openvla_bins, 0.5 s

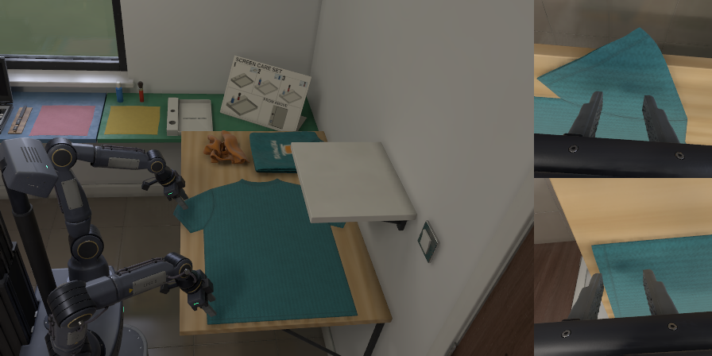R -175 403 1549, 37 67 64, -13 -65 75, 45. L -318 92 1895, 37 67 64, -12 -65 75, 45. Base. Camera 2172, 9 -76 -64

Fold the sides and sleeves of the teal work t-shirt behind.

127 140 133 128 124 133 104 125 138 135 127 122 132 104 128 128 128
